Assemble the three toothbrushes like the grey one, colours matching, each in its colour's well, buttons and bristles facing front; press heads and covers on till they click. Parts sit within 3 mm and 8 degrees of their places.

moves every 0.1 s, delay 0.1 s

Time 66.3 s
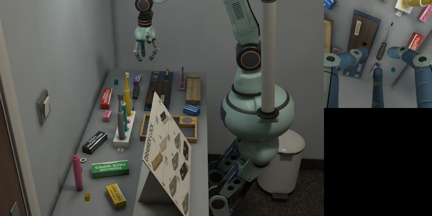C532 R482704701499600502412498547038t500473647i523513647m477513646e559604683

R532516544500540500500
R532516545500541499500
R531516545500541499500
R531515544501540500500
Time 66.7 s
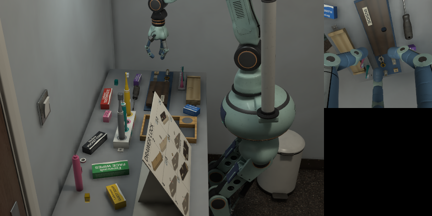C532 R495710718500600501449499586038t500473647i523513647m477513646e562603687

R533516546501541500500
R533517546500540499500
R533520547500539499500
R533523547501538500500
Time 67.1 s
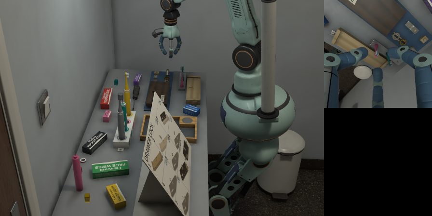C532 R509718738500600500509500600038t500473647i523513647m477513646e561604694

R530528542501535500500
R525531535501530500500
R516530523501522500500
R508526512501514500500
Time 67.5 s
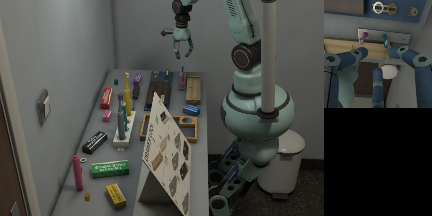C532 R521730755500600499556501583038t500473647i523513647m477513646e557608706

R503515504501507499500
R501505501
hold
hold
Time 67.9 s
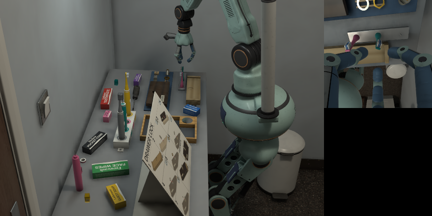C532 R523736757500600500564500577038t500473647i523513647m477513646e555610708

R499512500500503501500t500502499i497499499m502499499
R498526500500505501500t500506498i492496497m507496497
R498535500500504500500t500502500i497499499m502499500
R499538500t500505499i493496498m506497498
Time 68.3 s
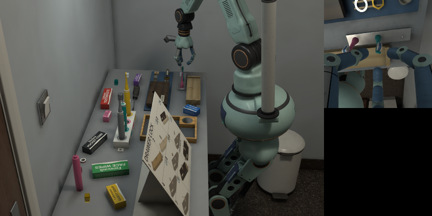C532 R522743757500600500567500574029t500476645i519511645m480511645e551614713

R500534500t500499501i501500501m499501501
R501528499t500505498i494496498m506497498
R500520499t500500501i501500501m500500501
R500514500t500505499i494497498m506497498
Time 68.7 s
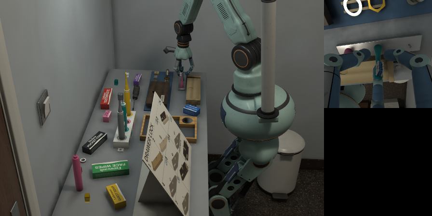C532 R522758757500600500568500574022t500480645i515509644m484509644e545621720

R500507500t500499501i501500501m500500501
Rt500498501i505503502m497502502
R500500500
hold
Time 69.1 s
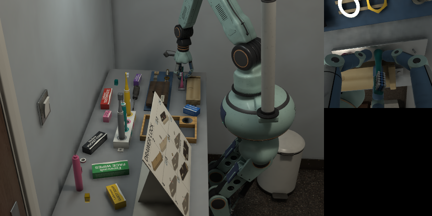C532 R522760757500600500568500574026t500478646i518510646m482510646e544622721

Rt500504500i497498500m503498500
Ri496498500m504498500
Rt500505500i496498500m504498500
Rt500504500i496498500m504498500
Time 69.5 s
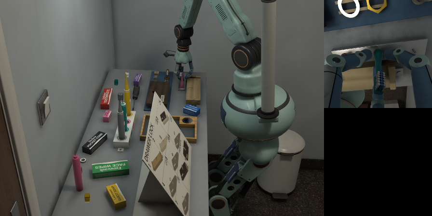C532 R522760757500600500568500574021t500482646i516509646m484509646e544622721

Rt500504500i496498500m504498500
Rt500504500i496498500m504497500
Rt500504500i496497500m504497500
Rt500504500i496497500m504497500
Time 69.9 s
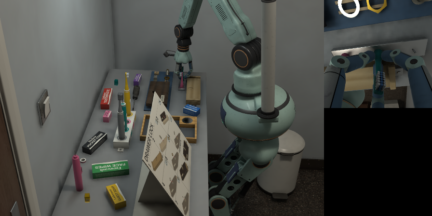C532 R522760757500600500568500574010t500487646i512507647m489506647e544622721

Rt500501500i499500500m501500500
Rt500504498i493497496m507496496
Rt500509495i487493492m513493492
Rt500512493i484491489m516491489
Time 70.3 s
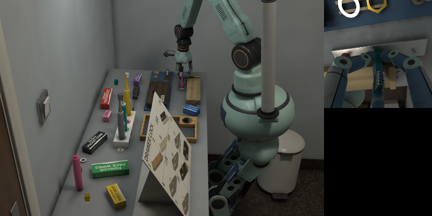C532 R522760757500600500568500574007t500489646i510506646m490506646e544622721

R500498500i485491490
R500489500m515491490
R498477500500498500500i486492491
R490467497500490500500
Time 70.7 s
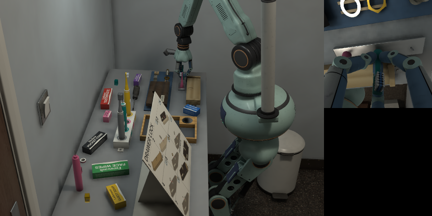C532 R522755757500600500567500574006t500489646i510505646m491505646e547619718

R480461492500481500500
R471460479500472500500
R467464465499465500500
R470470453499461500500
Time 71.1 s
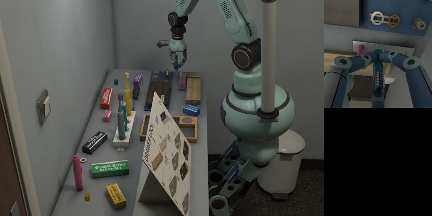C532 R511738748500600500532500595006t500489646i510505646m491505646e550611705

R476476446499459500500
R481480444499458500500
R483482444499457500500
R484484445499457500500
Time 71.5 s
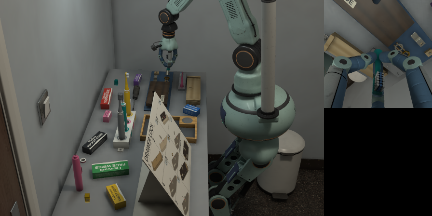C532 R501728724500600501470499595006t500489646i510505646m491505646e555606692

R485485446499457500500
R485485447499457500500
R485485448499457500500
R484486447499457500500
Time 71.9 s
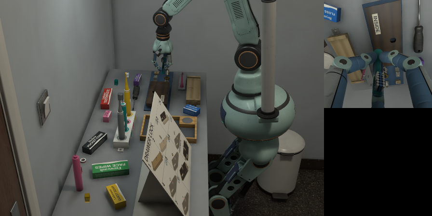C532 R494720698500600501414499551006t500489646i510505646m491505646e559603684

R484487448499458500500
R483486447499457500500
R482486448498458500500
R480487447498458500500
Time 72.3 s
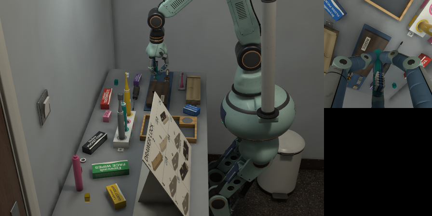C532 R488715678500600501400500496006t500489646i510505646m491505646e559603679

R478488446499458500500
R474488446499458500500
R468489446499458500500
R461491450499460500500
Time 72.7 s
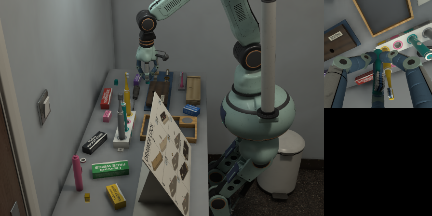C532 R476709654500600501423500437006t500489646i510505646m491505646e551607672

R457494455499462500500
R457500462499467500500
R463506472499475500500
R475511484499485501500
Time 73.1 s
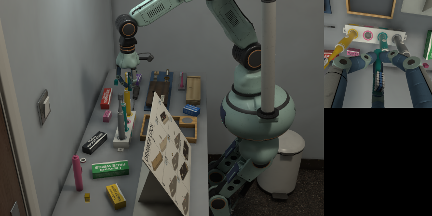C532 R459709637501600500462501408006t500489646i510505646m491505646e535617664

R488513493500493501500i485493491m514490490
R496509498
R499503500
hold
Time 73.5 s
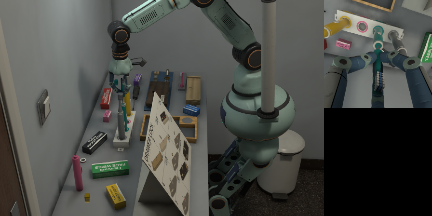C532 R455712635500600501468501405006t500489646i509506646m490505646e532620662

hold
R500503500500498501500
R499505499500496501500
R499505499500497501500
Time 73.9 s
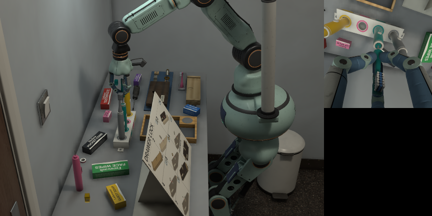C532 R455713635499600500470500405006t500489646i509506646m490505646e532620662

R500505500
R500506500
R500508500
R500511500i486492492m515491490
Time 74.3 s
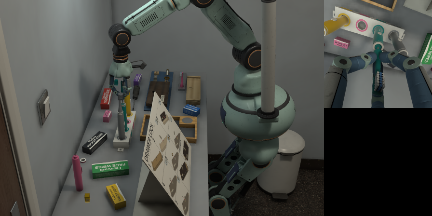C532 R455717635499600500471500404006t500489646i509506646m490505646e531621662

R500513500500499500500
R500514500
R500518500
R500518500
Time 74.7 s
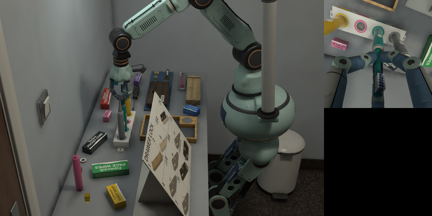C532 R455720635498600500472500404006t500489645i509505645m490505645e530622661

R501520501i485492491m515492491
R501519500
R500512500
R500508500
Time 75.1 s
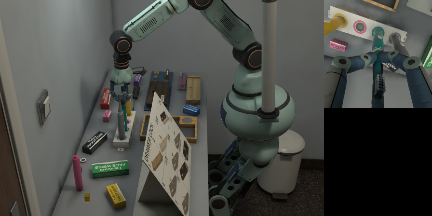C532 R455722635498600500472499404006t500489645i509505645m490505645e529622661

R499504500
R499502500
R500500500
hold
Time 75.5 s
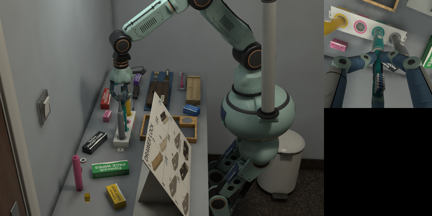C532 R455721635499600500472500404007t500488646i510506646m489506646e530622661

hold
Rt500508496i489494494m512493494
Rt500503499i496498498m504498498
Rt500499500i501500500m499501500
Rt500497500i503502500m497502500
Rt500495500i504502500m496502500
Rt500486500i513508500m488507500
Ri511507501
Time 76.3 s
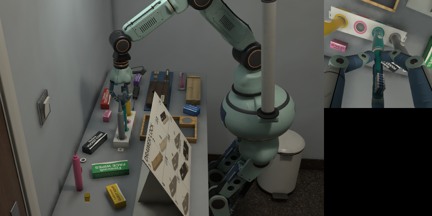C532 R455722635499600500472500404026t500478646i518510646m482510646e529622661

Rt500492501i508505501m492505501
Rm497502501
hold
R500498500
R500488500
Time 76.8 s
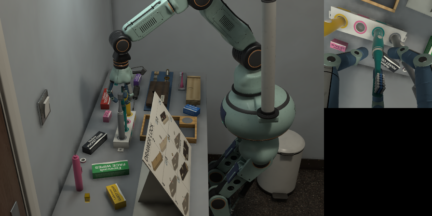C532 R455721635499600500472500404037t500473647i523513646m477513647e530622661

R500477500
R500465499
R500457499
R498462503
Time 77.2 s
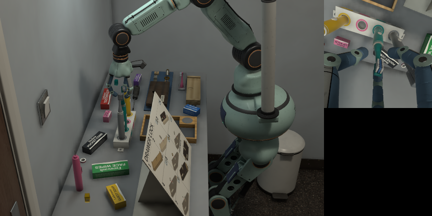C532 R455710635498600500472500404037t500473647i523513646m477513647e534619662

R494472511
R486485525
R478494539500499500500
R473504550
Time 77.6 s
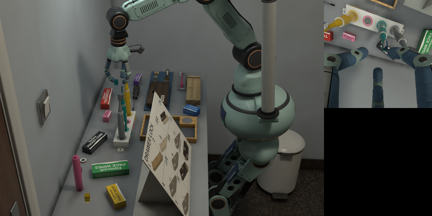C532 R449699645499600500473500404037t500473647i523513646m477513647e532619666

R471510555500499500500
R474515557500498500500
R480520557500498500500
R488524558501498500500
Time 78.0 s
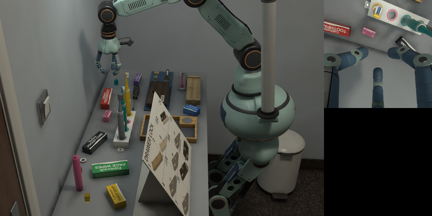C532 R439704667499600500475499403037t500473647i523513646m477513647e523626675

R494528559501498500500
R499529557
R503531557500498500500
R505531555
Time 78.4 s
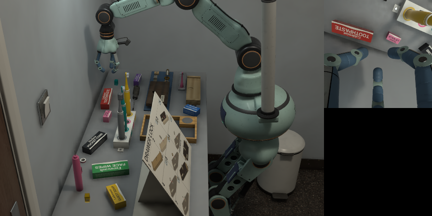C532 R437716692500600500477500403037t500473647i523513646m477513647e519630686

R505532556501498500500
R504531556501498500500
R503532557500498500500
R500532555500498500500
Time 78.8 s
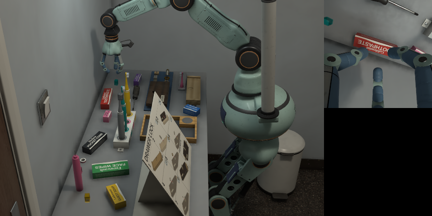C532 R439730717500600500480500402037t500473647i523513646m477513647e516638698

R496532555
R493530552501499501500
R492529549
R492522539501499500500
